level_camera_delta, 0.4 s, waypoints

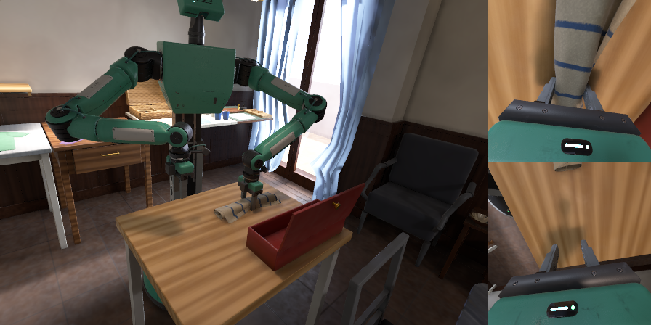R -183 460 808, 0 100 0, 63 0 -78, 45. L 73 593 977, 0 100 0, 63 0 -78, 52. Base. Camera 605, 4 38 93, 100 -9 0

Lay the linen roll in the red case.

R500500500 L505467495500500500492 B500500500
